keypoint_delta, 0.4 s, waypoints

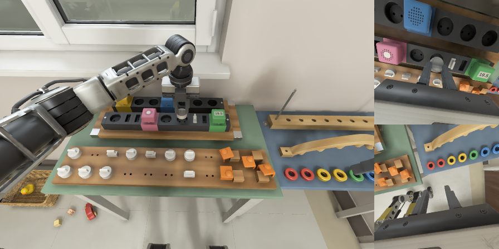R 398 335 141, 1 98 17, 100 0 -3, 40. L -19 409 392, -1 100 0, 100 1 -2, 25. Base. Head 2 52. Camera 541, 0 78 62, 100 0 0

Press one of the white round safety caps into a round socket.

R500500500 L500503500476501501525501500 B500500500
